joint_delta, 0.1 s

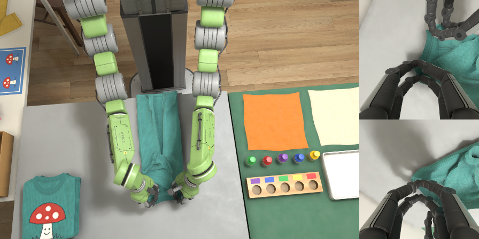R joints -8 15 45 40 158 101 3, 651 -80 46, 24 20 -95, -88 46 -13, 0, tips 18 -1 146, 18 8 145, -18 4 147, -18 -5 147. L joints -10 23 23 57 48 -104 65, 653 30 46, 24 -31 -92, -92 -39 -11, 0, tips 19 2 146, 18 -7 148, -18 -4 147, -18 9 145. Torso joints 693. Base. Camera 725 21 1179, -32 3 -95, 10 99 0

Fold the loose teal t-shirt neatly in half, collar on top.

R499497505504495504499500t500530478i500460471m500456464r500543466 L500498506502504491505500t500469478i500545464m500544463r500459470 B500500500
